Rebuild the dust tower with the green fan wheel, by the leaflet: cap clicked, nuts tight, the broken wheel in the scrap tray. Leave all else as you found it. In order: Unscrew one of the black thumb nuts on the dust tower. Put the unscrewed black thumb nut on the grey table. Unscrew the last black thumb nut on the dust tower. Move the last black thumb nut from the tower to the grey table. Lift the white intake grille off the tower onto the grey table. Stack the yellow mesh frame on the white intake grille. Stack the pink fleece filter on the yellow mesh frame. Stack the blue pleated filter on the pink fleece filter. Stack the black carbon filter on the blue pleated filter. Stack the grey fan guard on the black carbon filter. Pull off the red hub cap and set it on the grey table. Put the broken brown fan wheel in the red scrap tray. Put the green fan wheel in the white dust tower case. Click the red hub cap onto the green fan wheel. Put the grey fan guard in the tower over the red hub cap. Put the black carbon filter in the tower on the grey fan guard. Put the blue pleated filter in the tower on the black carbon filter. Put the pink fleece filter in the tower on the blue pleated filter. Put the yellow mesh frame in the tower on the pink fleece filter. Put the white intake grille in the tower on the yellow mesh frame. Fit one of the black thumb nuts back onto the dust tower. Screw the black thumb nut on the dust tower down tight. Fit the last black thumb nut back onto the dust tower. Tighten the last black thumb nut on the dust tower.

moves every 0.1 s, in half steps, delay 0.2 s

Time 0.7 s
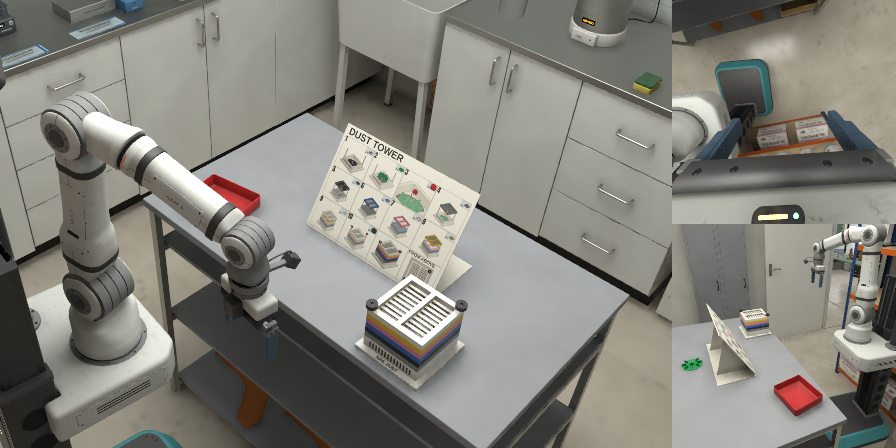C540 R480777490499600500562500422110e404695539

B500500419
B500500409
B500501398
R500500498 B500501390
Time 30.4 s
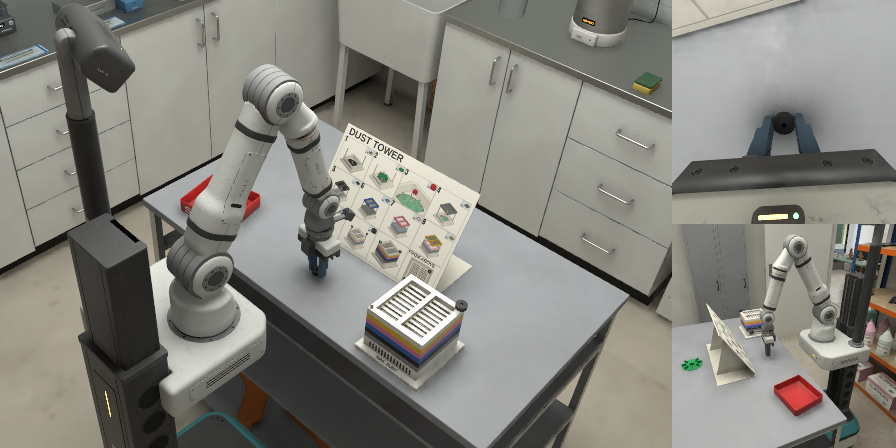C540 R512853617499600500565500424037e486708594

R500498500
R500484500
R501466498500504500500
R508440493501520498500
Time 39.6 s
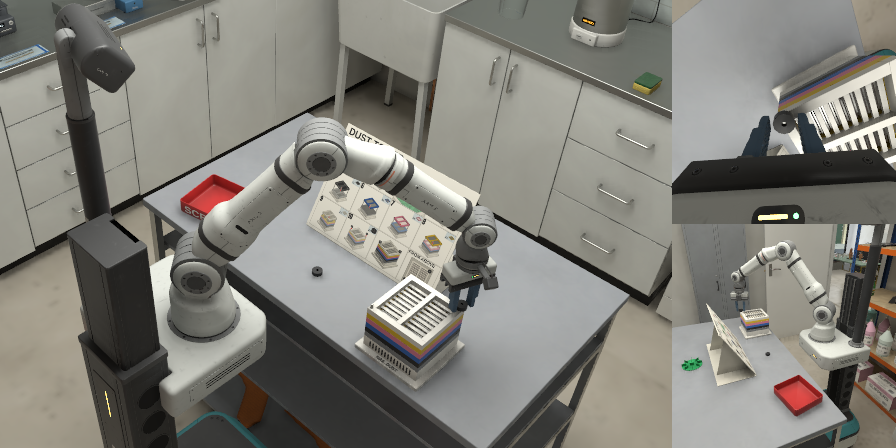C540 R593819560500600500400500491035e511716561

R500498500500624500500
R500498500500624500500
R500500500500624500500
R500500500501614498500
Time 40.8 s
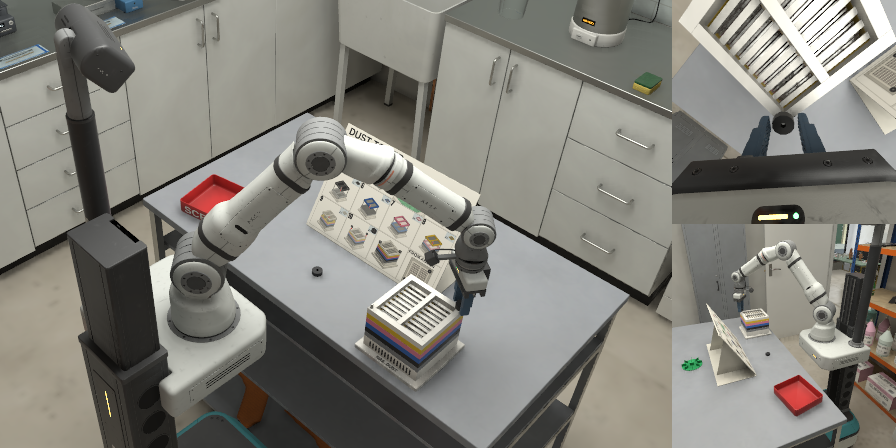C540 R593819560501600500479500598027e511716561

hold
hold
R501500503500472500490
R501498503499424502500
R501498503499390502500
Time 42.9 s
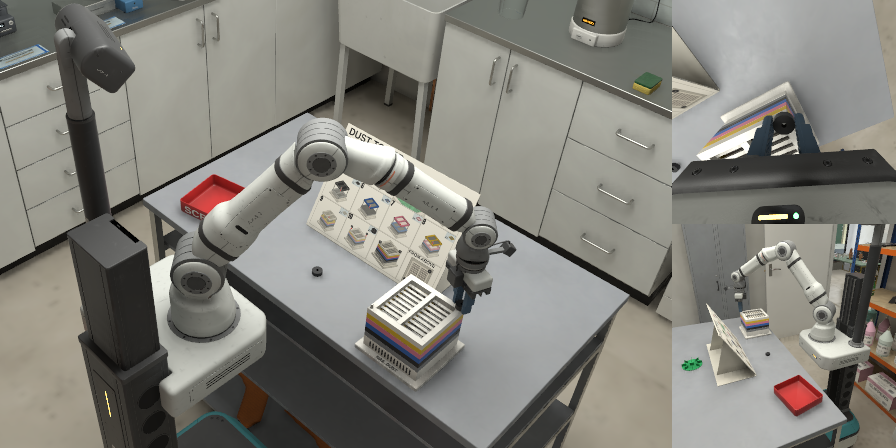C540 R593819560500600500562500421027e511716561

R499498502498376499500
R500498500498376499500
R500498500498376499500
R500498500501376498500
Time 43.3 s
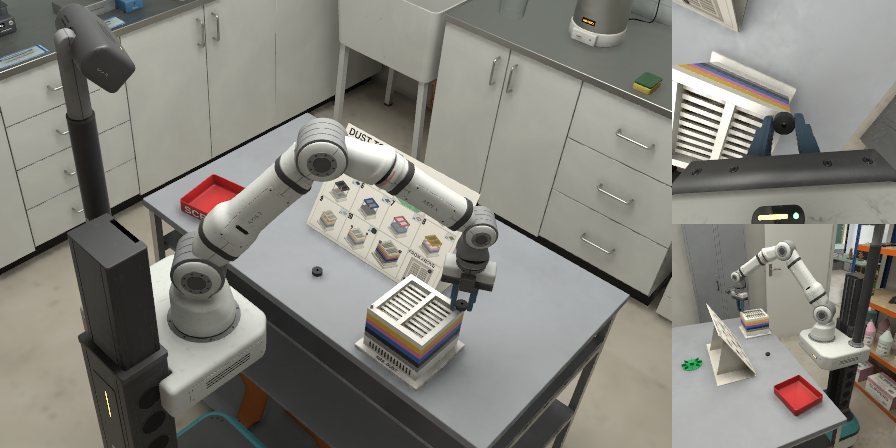C540 R593819560499600500600501500027e511716561

R500498500501376498500
R500498500499376497500
R500498500499376497500
R500498500500404500510
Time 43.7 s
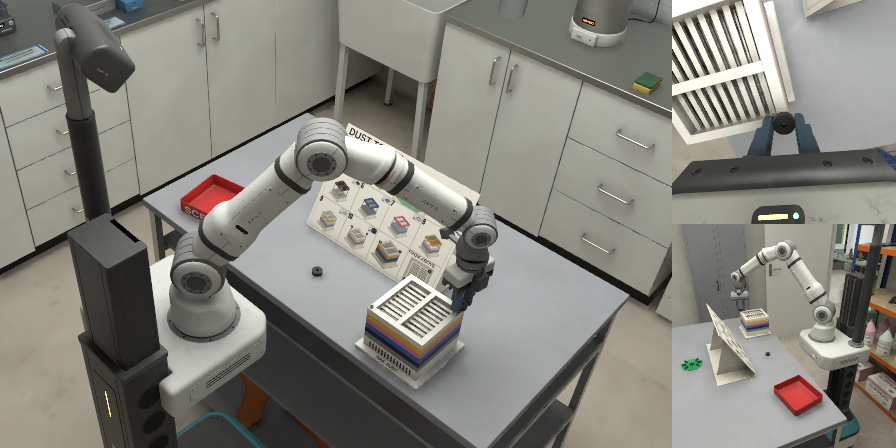C540 R593819560500600500553500585027e511716561

R500498500500452500509
hold
R500500500
R500500500500526500500
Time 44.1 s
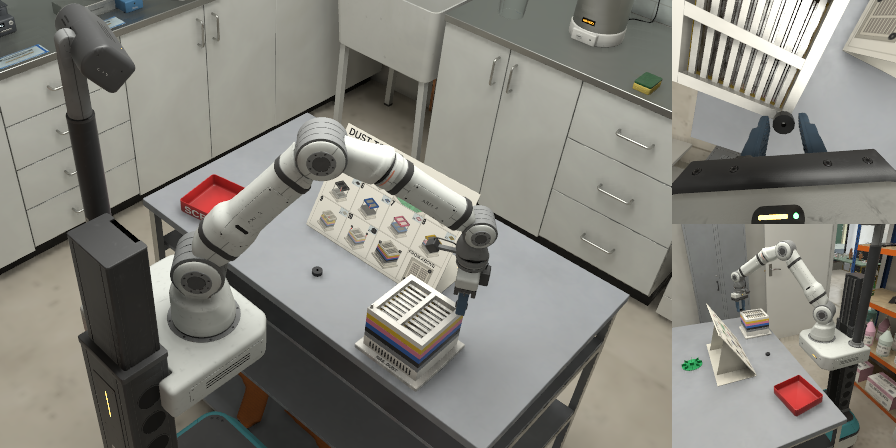C540 R593819560500600500523500597036e511716561

R500500500500574500500
R500500500500610500500
R500500500502622501500
R500500500502624501500
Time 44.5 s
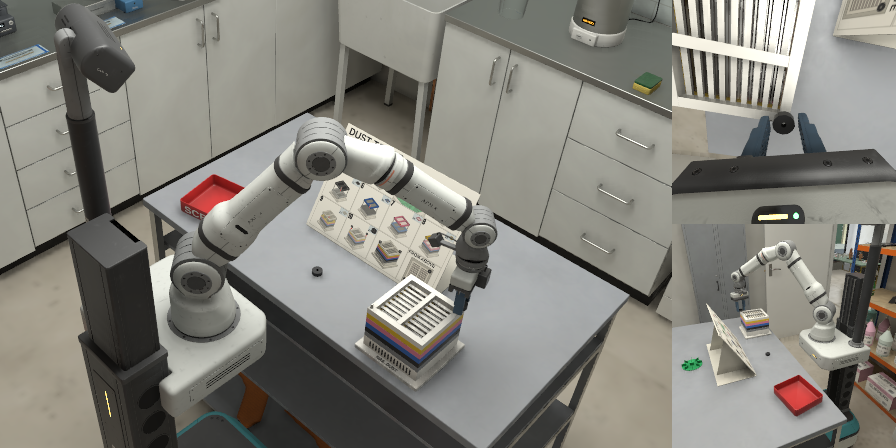C540 R593819560500600499572500570036e511716561

R500500500500624500500
R500498500500624500500
R499498502500624500500
R500500500502624501500
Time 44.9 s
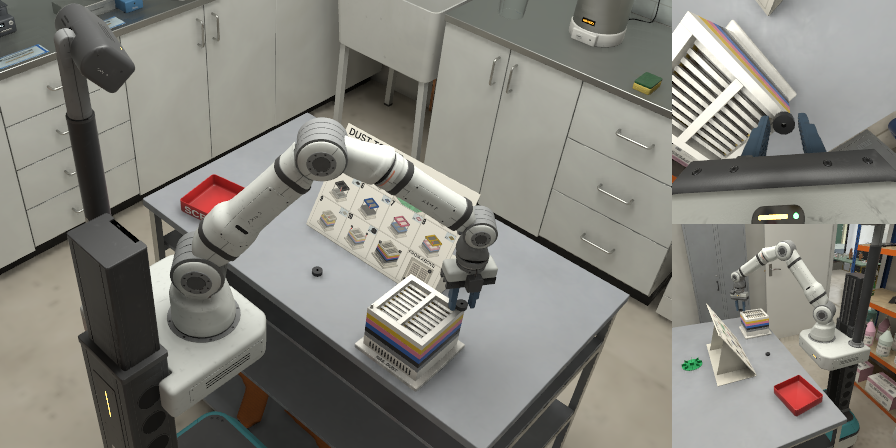C540 R593819560500600500599500487036e511716561

R500500500502622501500
R500500500500622500500
R498500499500624500500
R498500499500624500500
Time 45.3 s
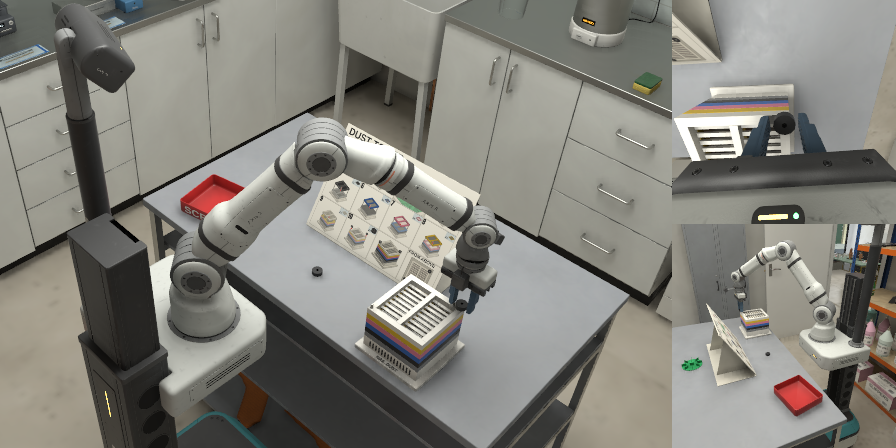C540 R593819560500600500552500415036e511716561

R500500500502624501500
R502500501502624501500
R500500500500624500500
R500498500500622500500
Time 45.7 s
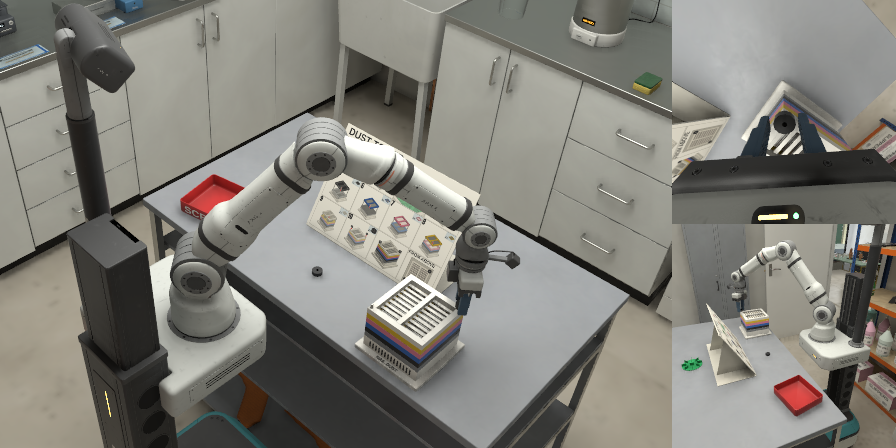C540 R593819560500600500476500403036e511716561

R500498500500622500500
R500500500502624501500
R500500500502624501500
R500500500500624500500
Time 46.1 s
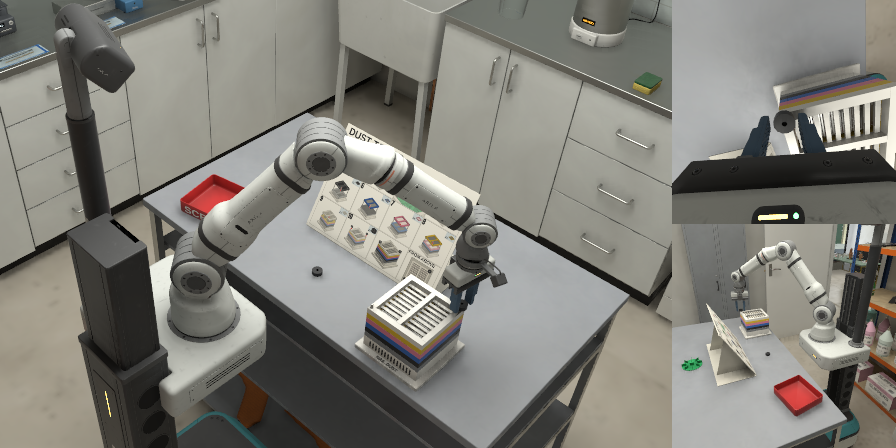C540 R593819560500600500405500469036e511716561

R500500500500624500500
R500500500500624500500
R498498499500622500500
R500498500500622500500
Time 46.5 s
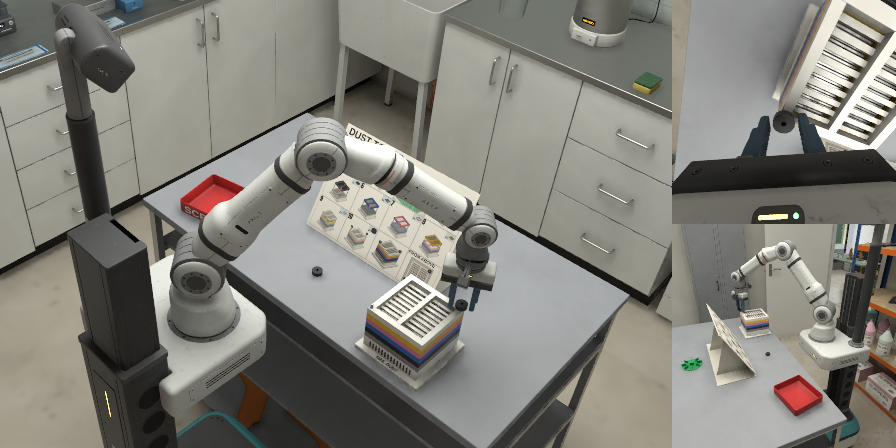C540 R593819560500600500411500545036e511716561

R500500500501624498500
R500500500501598498484
R498500499500550500500
hold
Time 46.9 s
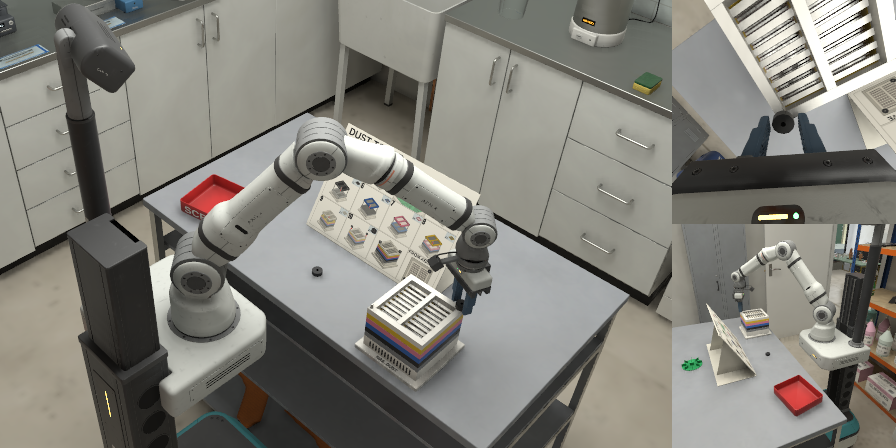C540 R593819560501600500477500597033e511716561

hold
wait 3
R499500502500500500490
hold
hold
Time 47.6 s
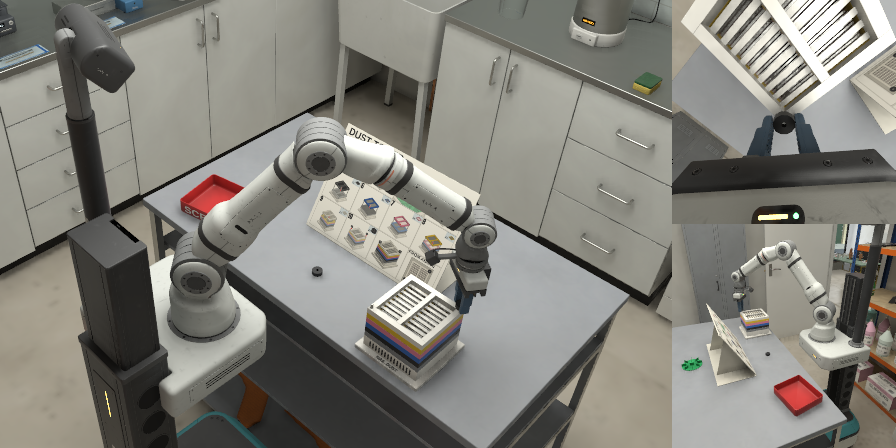C540 R593819560500600500479500598027e511716561

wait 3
R501500503500450500500
R501500503500400500500
R501500503500376500500
R501500503500374500500
R501500503498376499500
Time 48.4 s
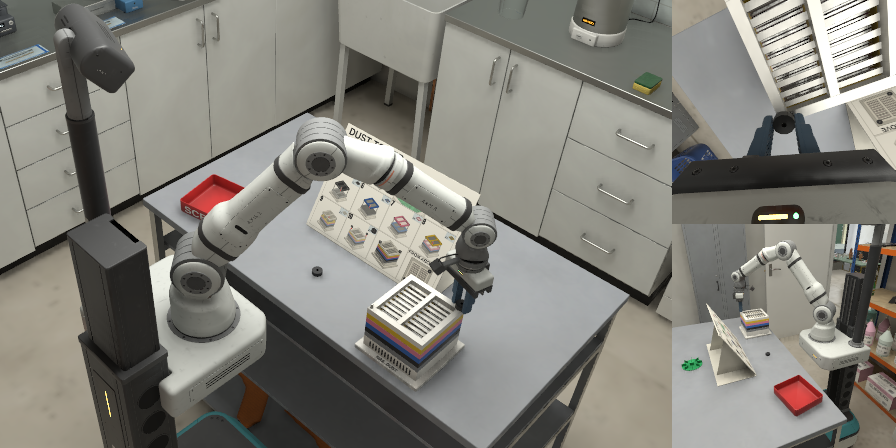C540 R593819560500600500430500571027e511716561

R499500502498376499500
R499500502498374499500
R499500502500374500500
R499500502500374500500
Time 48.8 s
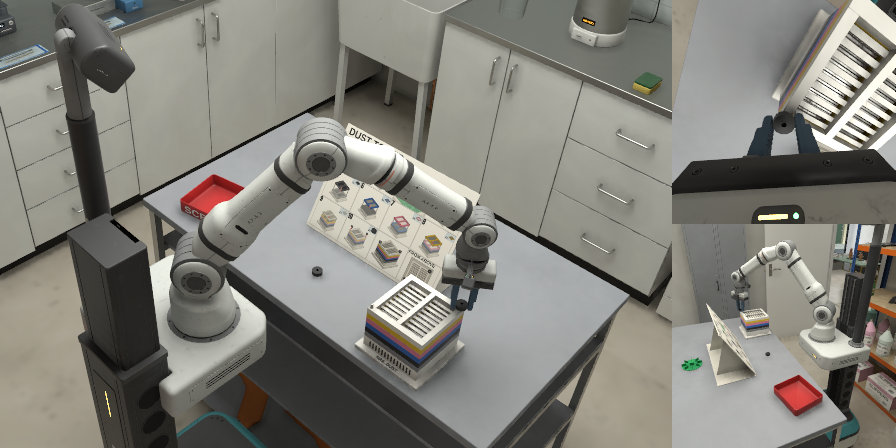C540 R593819560500600500402500478027e511716561

R499500502500376500500
R499500502500376500500
R499500502500376500500
R499500502500374500500
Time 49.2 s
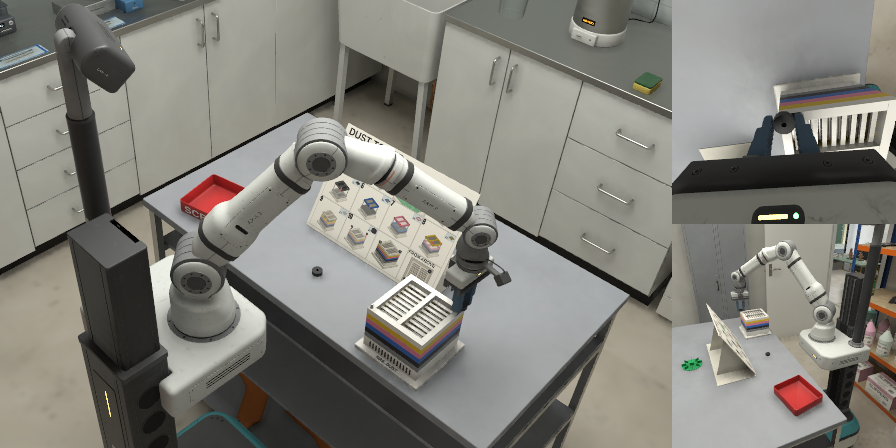C540 R593819560500600500456500410027e511716561

R499500502498374499500
R499500502498376499500
R499500502498376499500
R499500502498374499500
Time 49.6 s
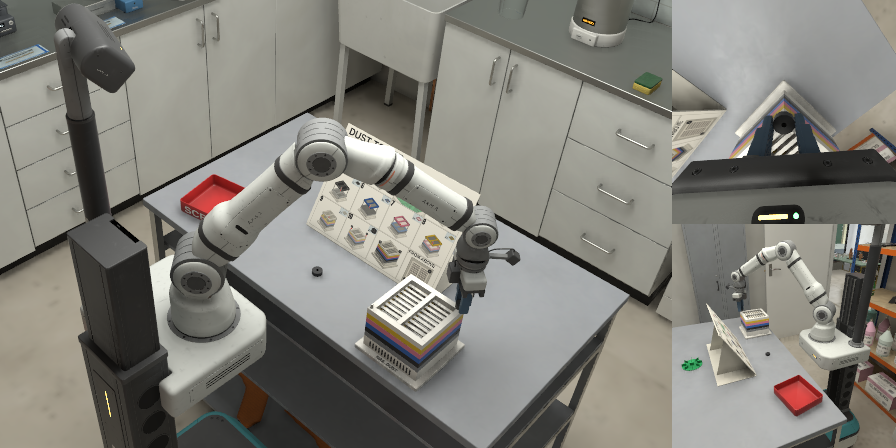C540 R593819560500600500543500409027e511716561

R499500502498374499500
R499500502498376499500
R499500502498376499500
R499500502499374497500
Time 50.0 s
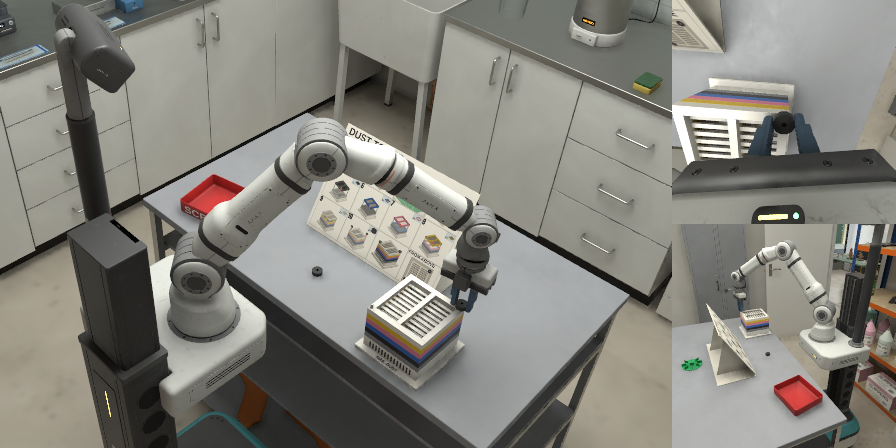C540 R593819560499600500597501477027e511716561

R500500500501374498500
R500500500500376500500
R500498500500376500500
R500498500501376498500
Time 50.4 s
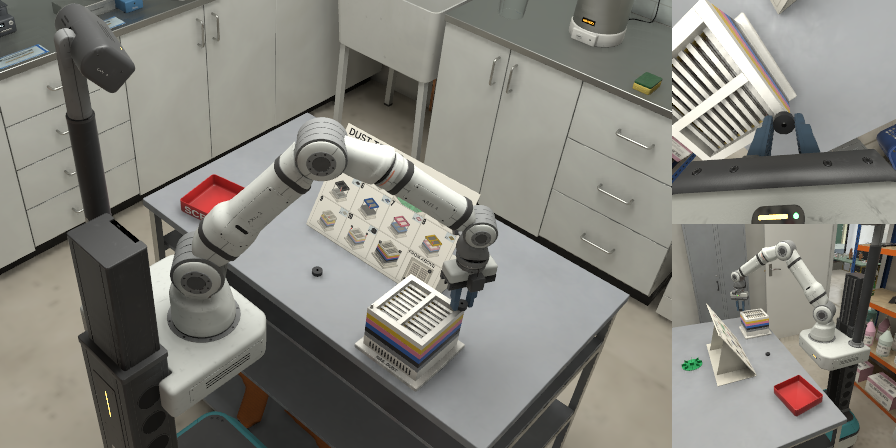C540 R593819560500600500585501553027e511716561

R500498500501384498510
R500500500501426498509
R500500500500472500500
R500500500
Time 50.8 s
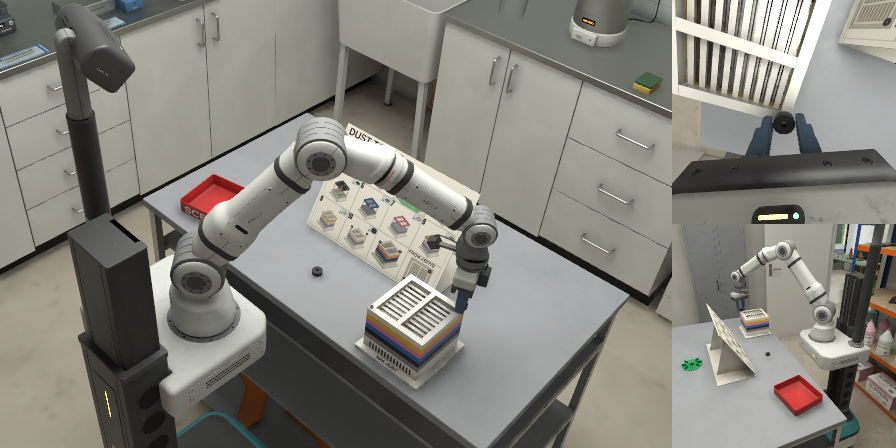C540 R593819560500600500525500597037e511716561

R502498501500508500500
R500500500501550498500
R500500500500596500500
R498500499500618500500
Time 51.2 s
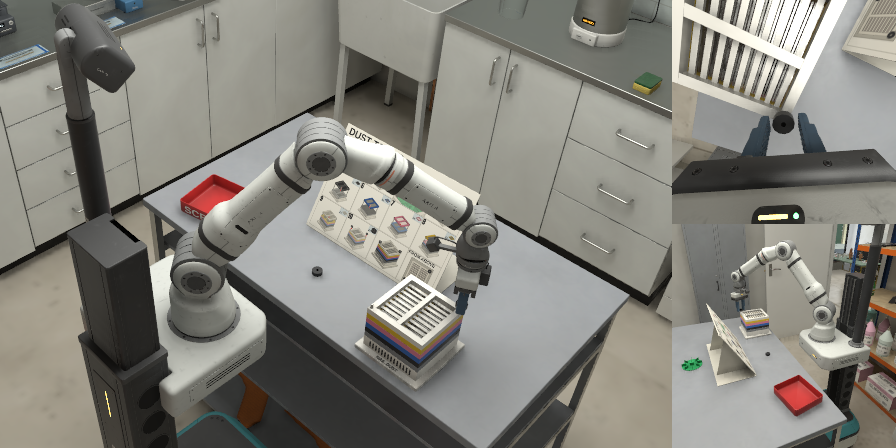C540 R593819560500600500545500589036e511716561

R500500500500622500500
R500498500500622500500
R500498500502622501500
R500500500502624501500
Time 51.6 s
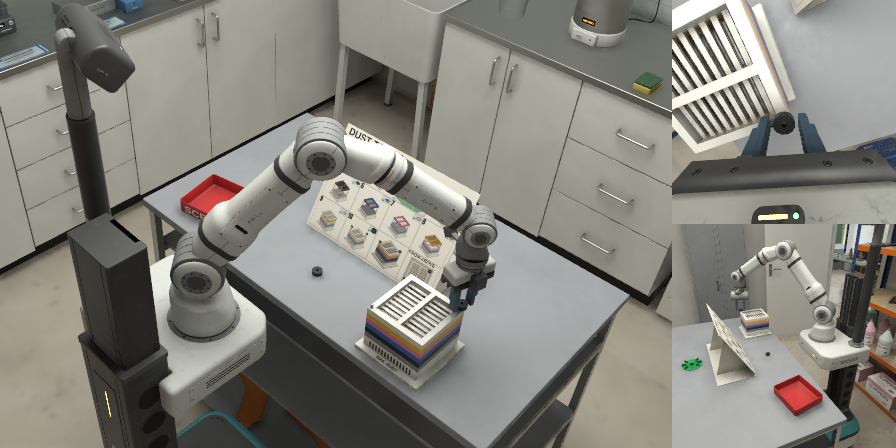C540 R593819560500600500598500522036e511716561

R500500500500624500500
R500500500500622500500
R499500502500614500484
R498500499500574500500
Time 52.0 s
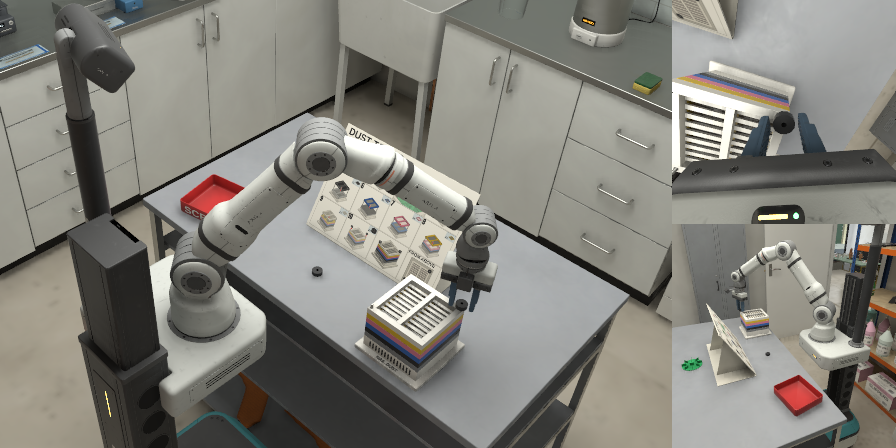C540 R593819560500600500585500447036e511716561

R500500500500528500500
hold
R497500501502492501500
R497500501500450500500
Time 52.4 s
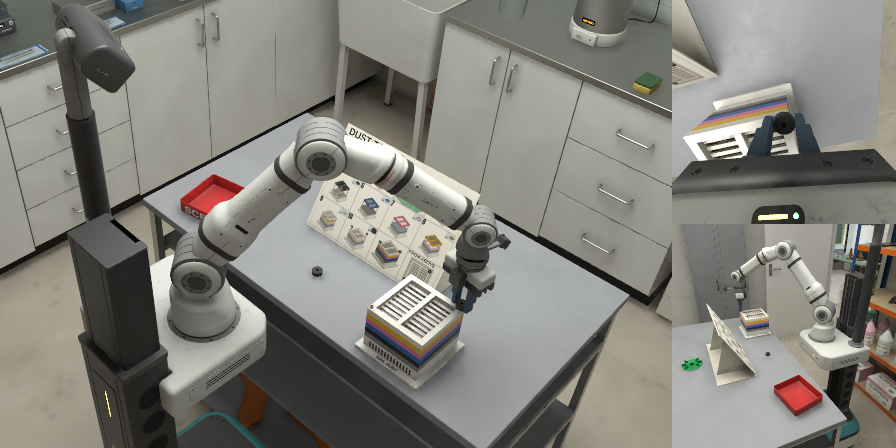C540 R593819560500600500563500422027e511716561

R497500501500404500490
R498500499500380500500
R498498499500376500500
R500498500498376499500
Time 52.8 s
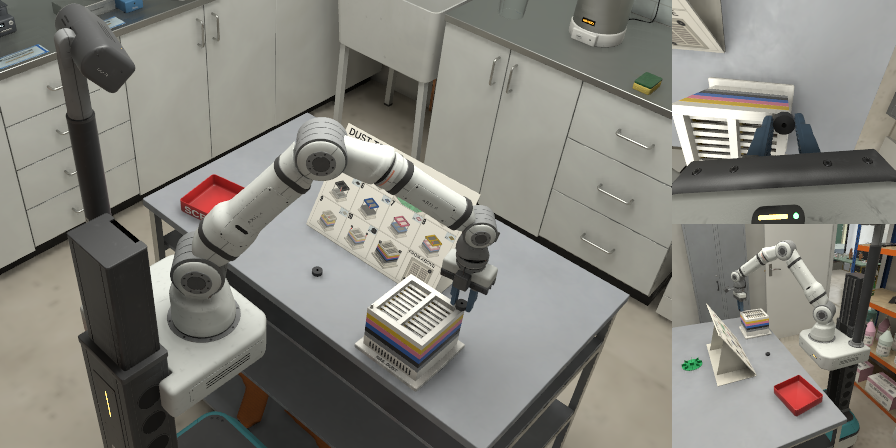C540 R593819560500600500598500479027e511716561

R500498500498378499500
R500498500498378499500
R500498500498376499500
R500498500498376499500
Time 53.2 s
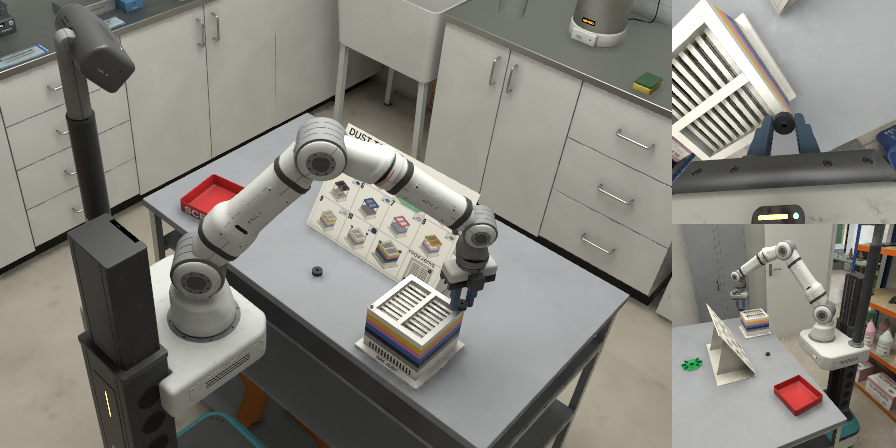C540 R593819560500600500585500553027e511716561

R500498500498386499500
R500498500500426500500
R500494500
hold
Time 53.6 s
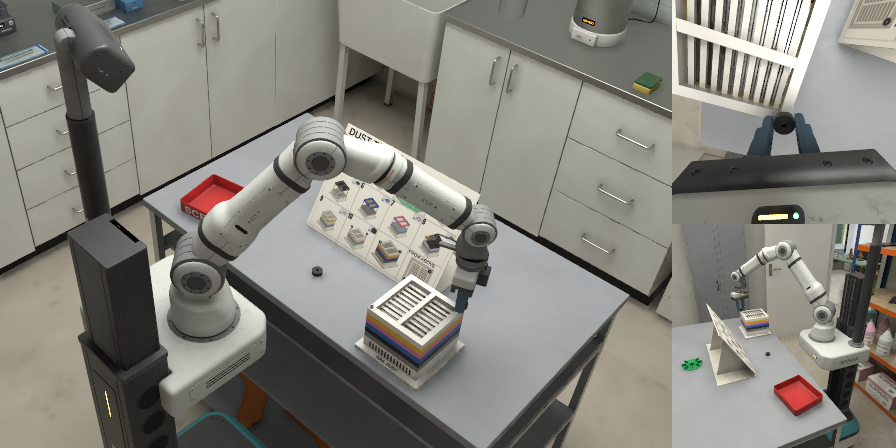C540 R593818560500600500523500597027e511716561

hold
R500500500500500500500
hold
R500498500
R500490500
R501480503500502500500
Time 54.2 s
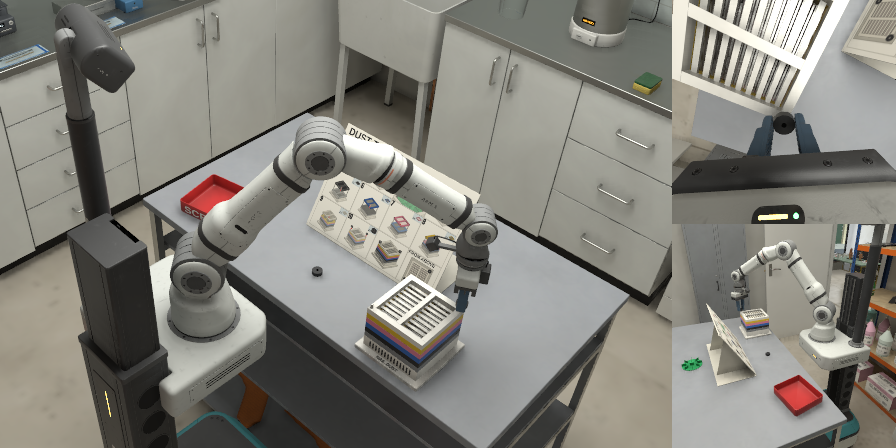C540 R593818560500600500523500597027e510716561

R506466510500510500500
R511464522500520500500
R522494542500534500500
R532534561500544500500
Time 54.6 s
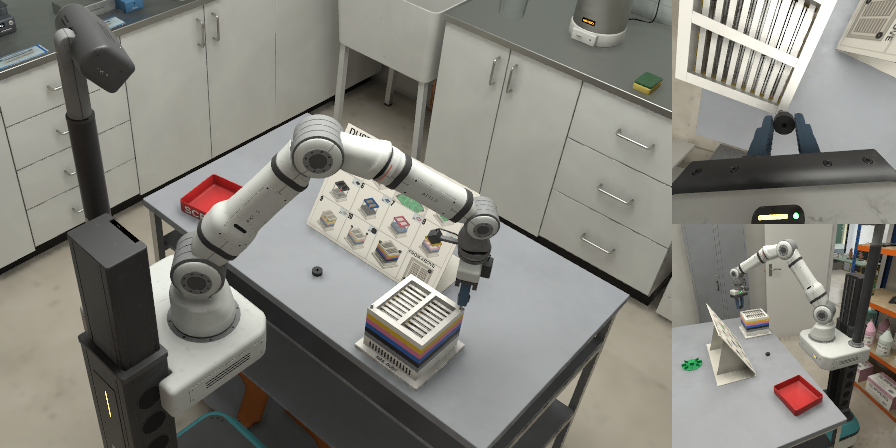C540 R594812563500600500530500595027e509715562

R540564573500548500500
R539578574500548500500
R534586567501548498500
R531592559501548498500
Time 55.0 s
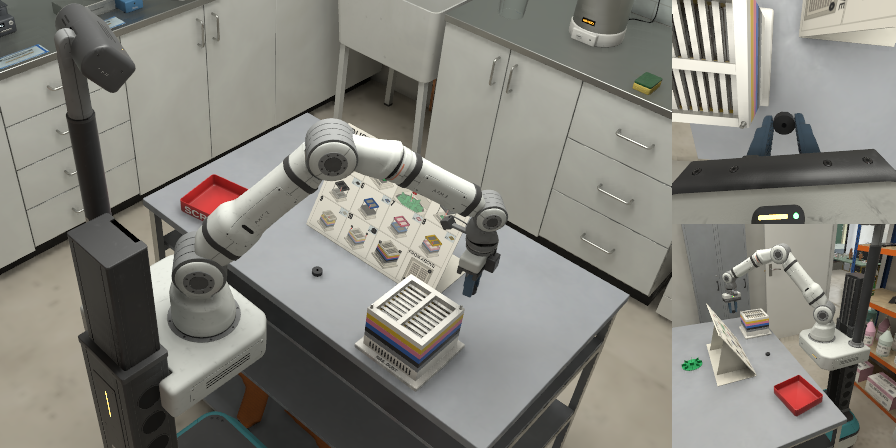C540 R601823577499600499560501580027e518723568

R525596546503548499500
R516592532503548499500
R509570517500540500500
R503546506500528500500
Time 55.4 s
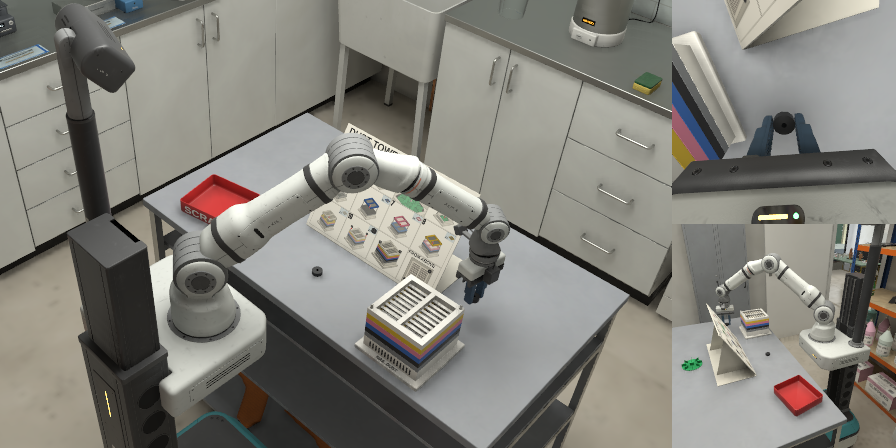C540 R607843587500600500584500555027e528735574

R501522503500514500500
hold
hold
hold
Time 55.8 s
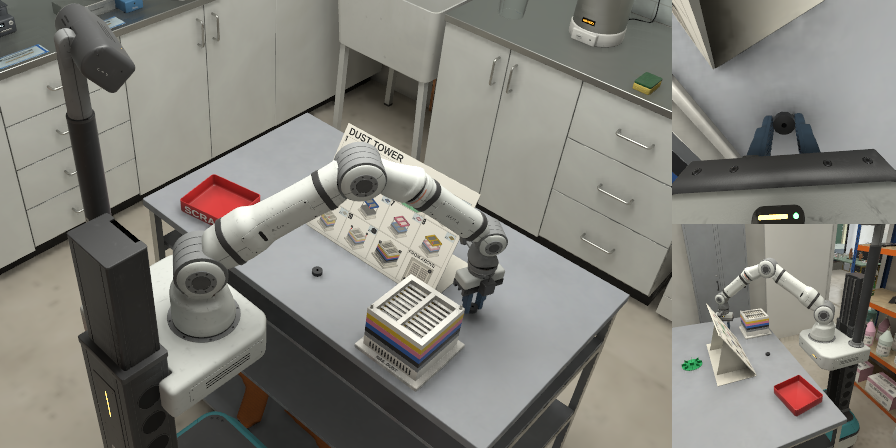C540 R607849588499600500590501543027e531739575

hold
R501508498
R500516500
R500520500
R500518500500500500513
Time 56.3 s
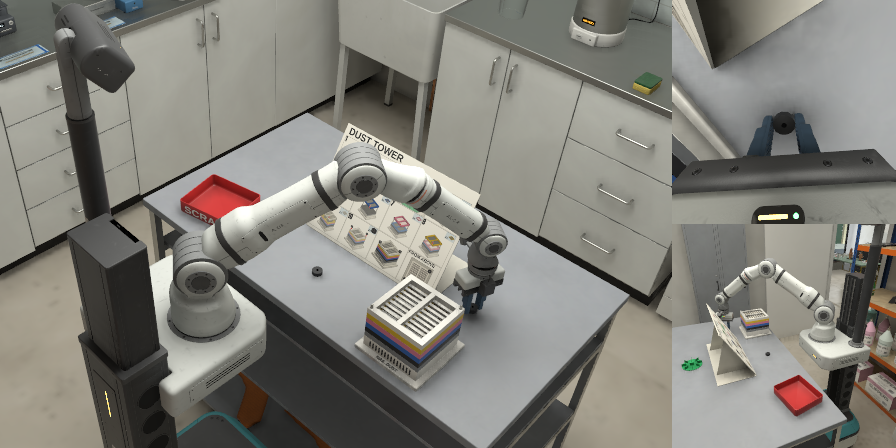C540 R607851588500600500590501544027e532740575

R500512500
hold
hold
R498496499
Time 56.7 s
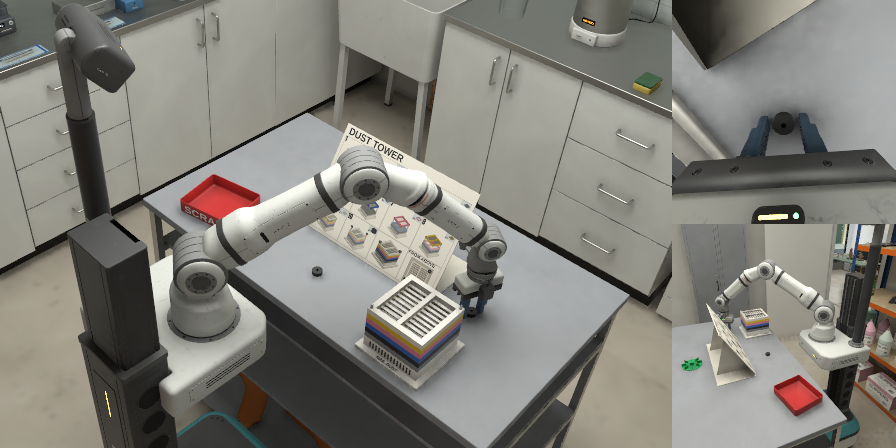C540 R607853588499600500590501544040e532741575

R498484499
R498466499501502498486
R497436498500512500500
R492412493500524500500
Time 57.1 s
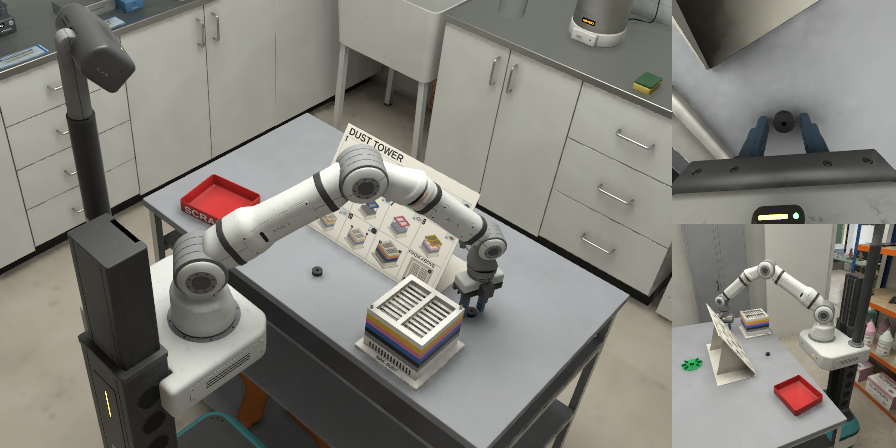C540 R607848588500600500591500542038e531739575

R483400486500536500500
R469398478500548500500
R454406468500554500500
R441418458500554500500
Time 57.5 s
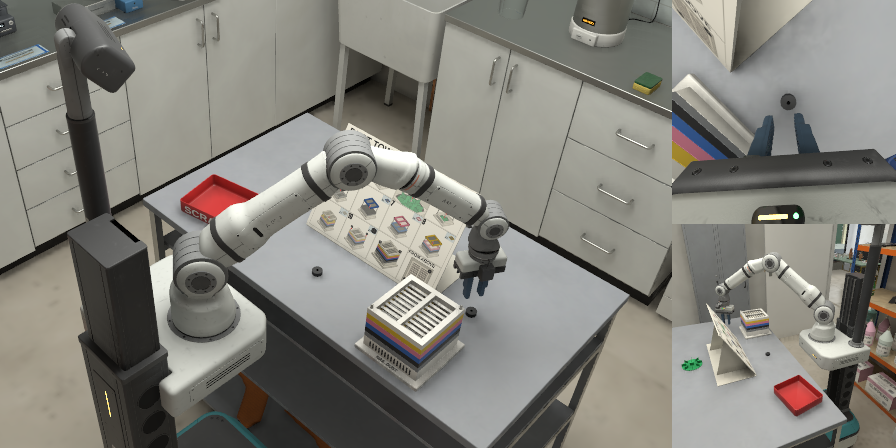C540 R603828584500600500599500514026e522727572

R428438448501552503500
R420454442501552503500
R416468437499554502500
R412478435500554500500
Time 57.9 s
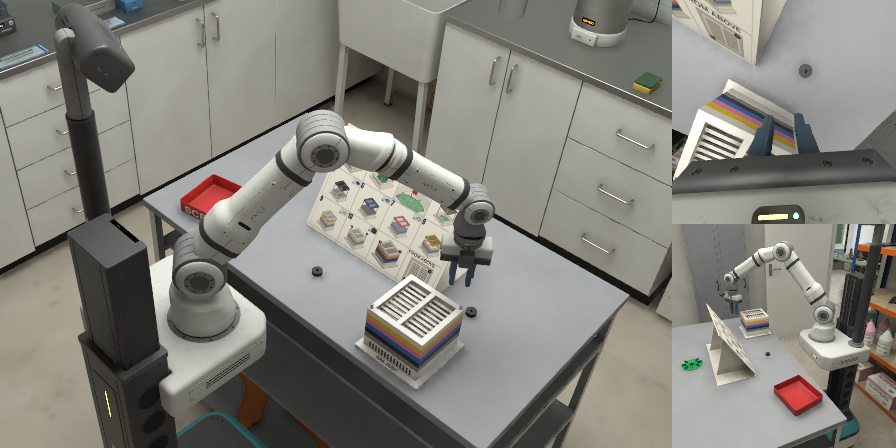C540 R589816575500600500598500480026e507714567

R415488439500554500500
R424498444499552502500
R447510459499542502500
R471518477499530502500
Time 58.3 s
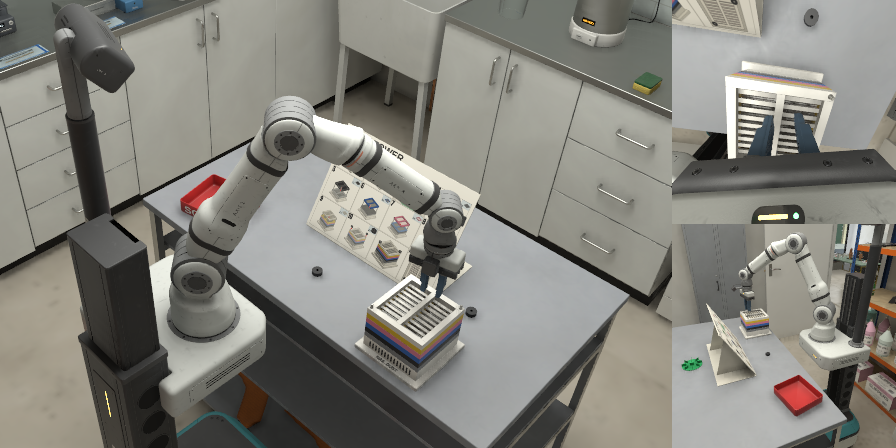C540 R572813562500600500583500444026e493705561

R490512492500516500500
hold
R500500500
R500500500
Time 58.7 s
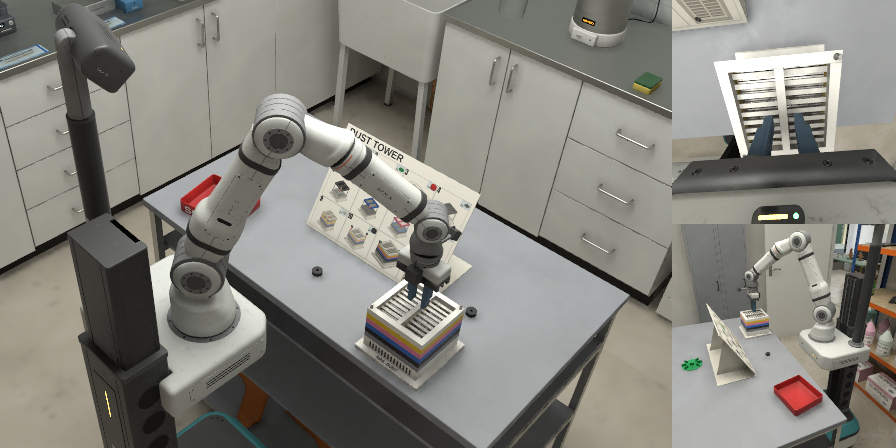C540 R568816559500600500574500433026e491704560

R500502500
R499514502499500502500
R499528502
R500534500
R498530499
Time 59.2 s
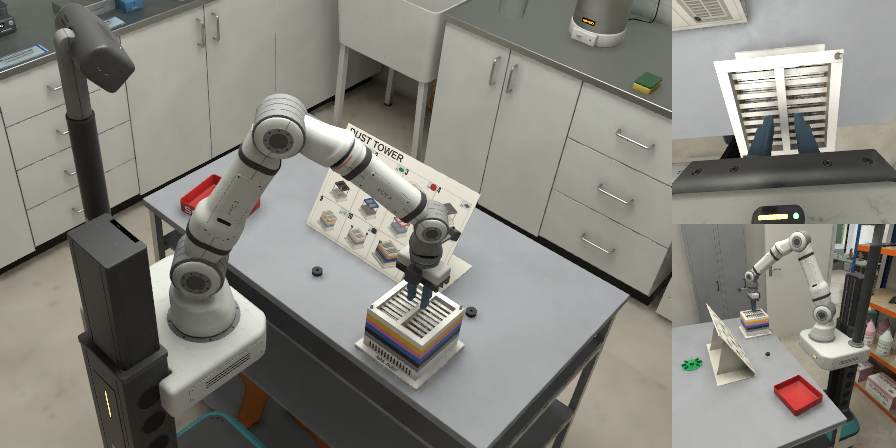C540 R568819559500600499574500433026e493705560

R498518499
R500508500
hold
R500500500500500500482
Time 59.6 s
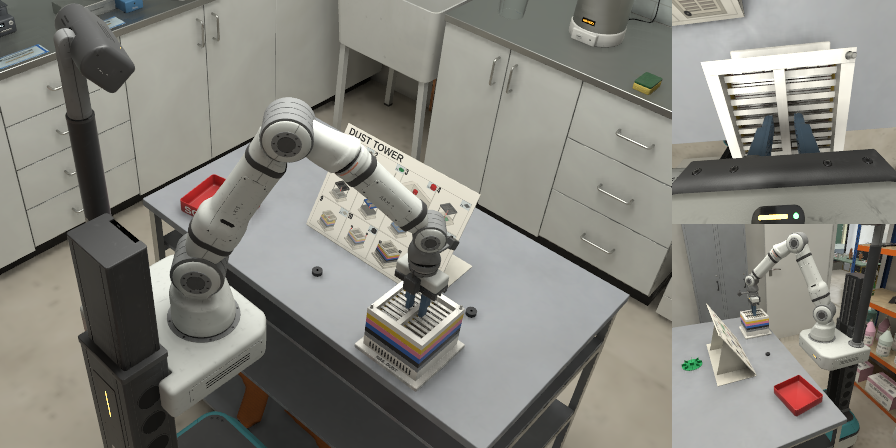C540 R568823559500600499574500433026e495706560

hold
hold
hold
hold
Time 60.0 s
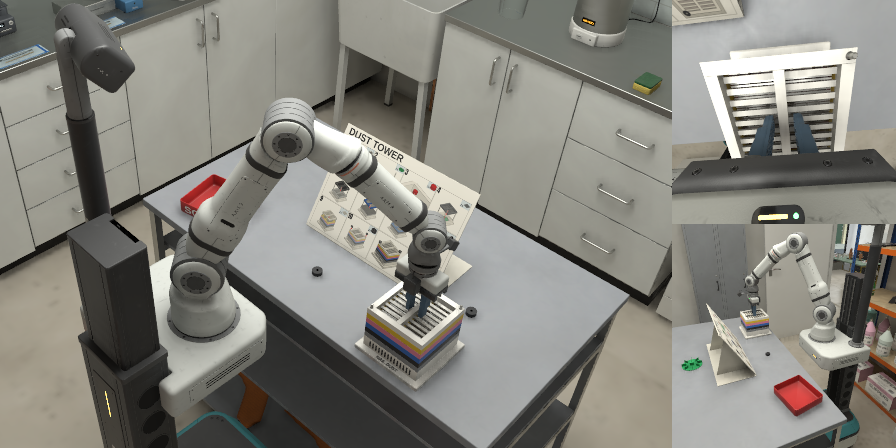C540 R568823559499600499574500433012e495706560

hold
R500498500
R500490500
R500476500
R500454500
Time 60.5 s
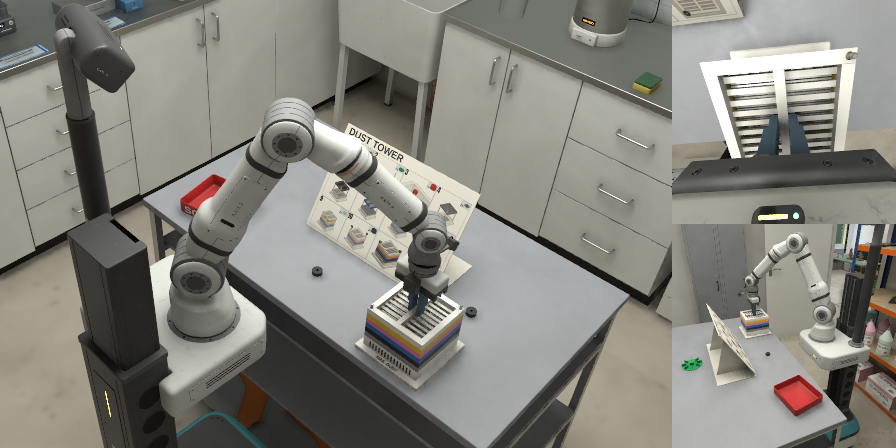C540 R568822559499600499574500433011e495706560

R496438503
R482446515
R465466531
R447484550
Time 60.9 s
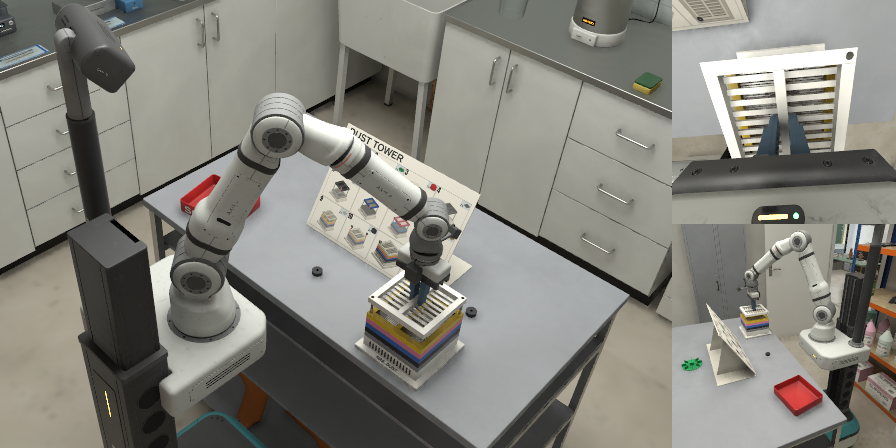C540 R565811561500600499574500433011e488703561

R432494565
R422502571502500501500
R422506571
R424508570
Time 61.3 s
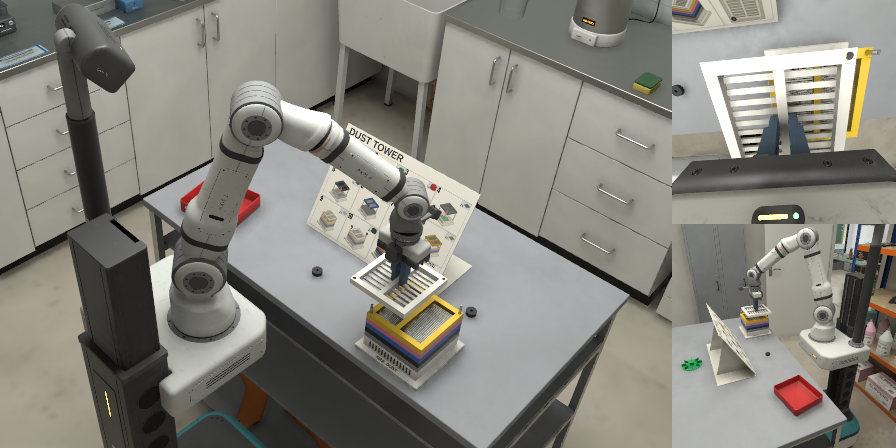C540 R551810574500600499574500433011e477699564

R428512568
R435518560
R447526550
R462552536
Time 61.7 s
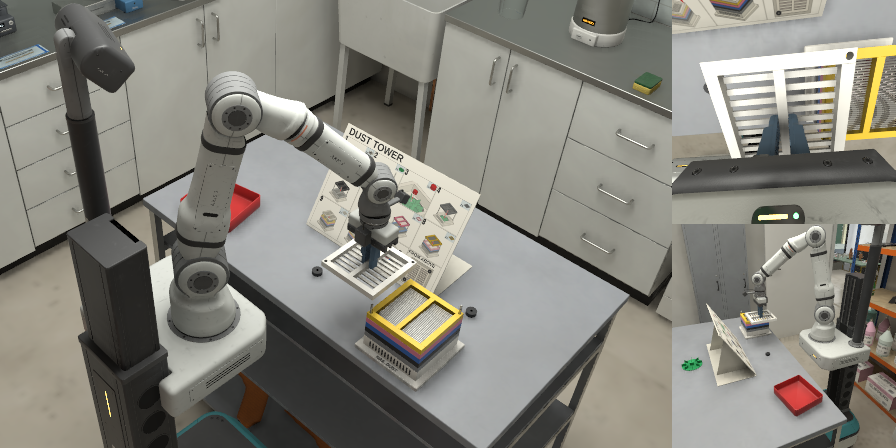C540 R538813586500600499574500433011e468697566

R476580523
R488600514
R492602510
R495594504
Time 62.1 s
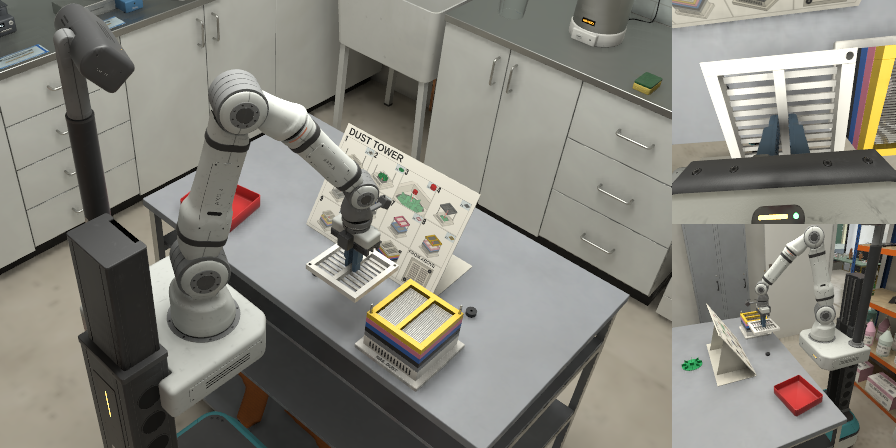C540 R532831592499600500574500433011e475699571

R497580501500500500500
R498562499
R500542500
R499522502
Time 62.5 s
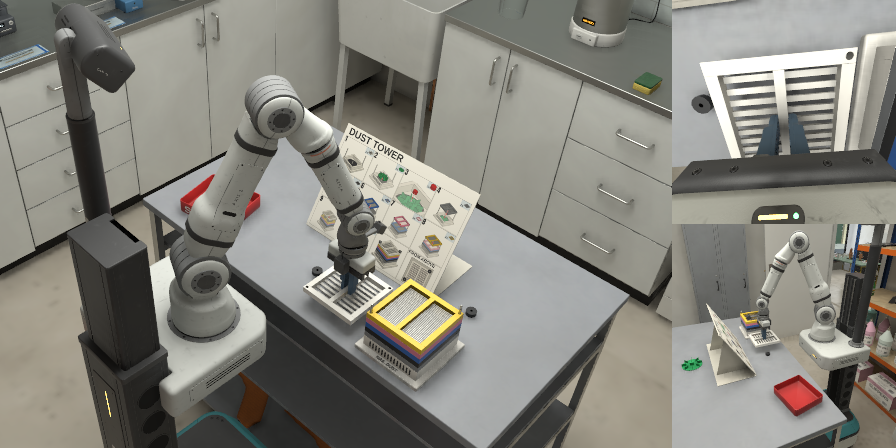C540 R531847593499600500574501433011e490705577

hold
hold
hold
R501506498
R501516498
